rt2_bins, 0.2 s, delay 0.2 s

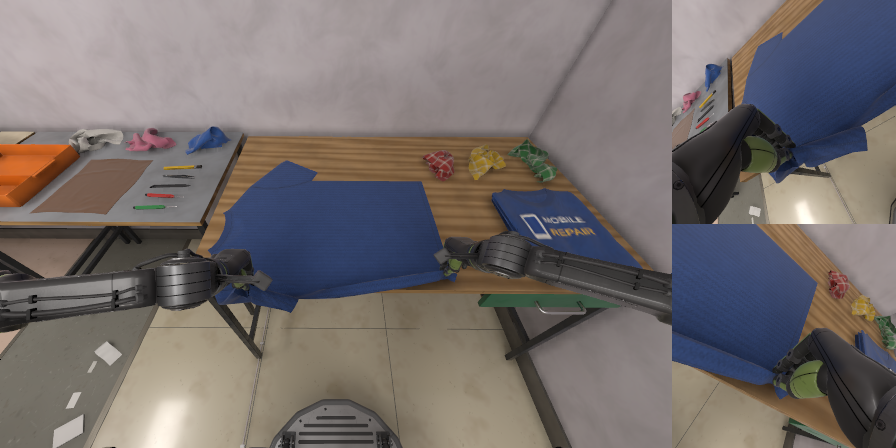R 457 -286 828, -4 0 -100, 100 -1 -4, 0, tips 15 40 125, 22 51 126, 2 49 124, -13 47 121, -28 49 109. L 386 201 877, -1 1 -100, -100 0 1, 0, tips 13 -45 124, 23 -52 126, 2 -53 126, -12 -47 122, -27 -49 109. Base. Head 0 48. Camera 101 0 1401, 67 0 -74, 0 -100 0

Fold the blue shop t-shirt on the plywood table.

0 134 128 130 128 136 128 255 128 128 128 128 128 128 128 128 128 128 128 128 128 128 128 145 128 136 128 128 128 255 128 128 128 128 128 128 128 128 128 128 128 128 128 128 128 128 128 128 128 128
